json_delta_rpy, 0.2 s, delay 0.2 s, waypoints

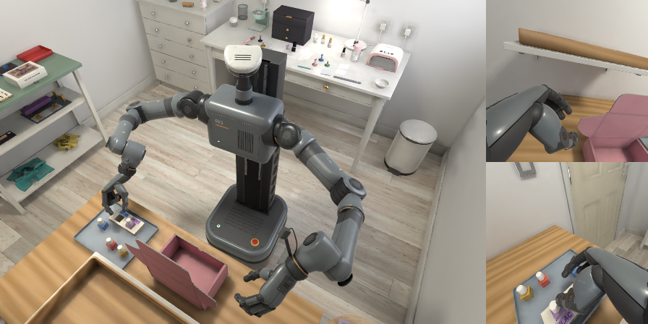R 566 -260 93, 52 50 -69, 53 -83 -20, 18, tips 16 22 124, 26 70 125, 6 44 67, -13 41 60. L 662 309 239, 10 -74 -67, -99 -14 1, 35, tips 17 -21 123, 26 -73 124, 6 -72 124, -15 -73 121. Base. Camera 929 439 1047, -60 -30 -74, -45 89 0

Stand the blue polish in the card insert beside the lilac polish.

{"right": {"position": {"x": 12.1, "y": -79.6, "z": -18.7}, "rotation": {"roll": 0.1, "pitch": 0.0, "yaw": -0.6}, "grip": 0.23, "thumb": {"thumb_x": 0.0, "thumb_y": -3.3, "thumb_z": -0.1}, "index": {"index_x": 0.3, "index_y": 3.0, "index_z": 0.0}, "middle": {"middle_x": 0.0, "middle_y": -0.5, "middle_z": 5.9}, "ring": {"ring_x": 0.0, "ring_y": -1.5, "ring_z": 5.3}}, "left": {"position": {"x": -0.5, "y": -0.2, "z": -0.1}, "rotation": {"roll": 0.1, "pitch": -0.2, "yaw": -0.1}, "thumb": {"thumb_x": 0.0, "thumb_y": 0.3, "thumb_z": 0.0}, "index": {"index_x": -0.3, "index_y": -0.1, "index_z": -0.1}, "middle": {"middle_x": 0.0, "middle_y": 0.6, "middle_z": 0.0}, "ring": {"ring_x": -0.4, "ring_y": -0.6, "ring_z": 0.0}}, "base": {"forward": 0.1, "left": 0.0, "turn_left": 0.0}}
